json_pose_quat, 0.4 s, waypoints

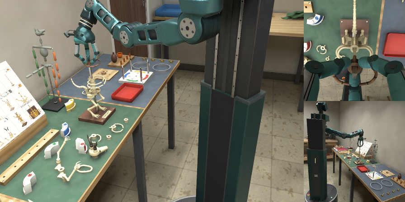R 189 -581 1085, 0 0 -100, -100 -1 0, 18, tips 0 -16 151, 14 8 151, -17 10 152. Base. Camera 753 608 1592, -53 -68 -50, -77 63 -4
{"arm": {"position": [0.189, -0.581, 1.085], "rotation": [0.000, 0.712, -0.702, 0.001], "gripper": 0.018, "thumb": [0.000, -0.016, 0.151], "index": [0.014, 0.008, 0.151], "middle": [-0.017, 0.010, 0.152]}, "base": [0.000, 0.000, 0.000]}

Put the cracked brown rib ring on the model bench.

{"arm": {"position": [0.167, -0.576, 1.135], "gripper": 0.004, "thumb": [0.000, -0.005, 0.145], "index": [-0.001, 0.001, 0.143], "middle": [0.001, 0.000, 0.142]}, "base": [0.000, 0.000, 0.001]}
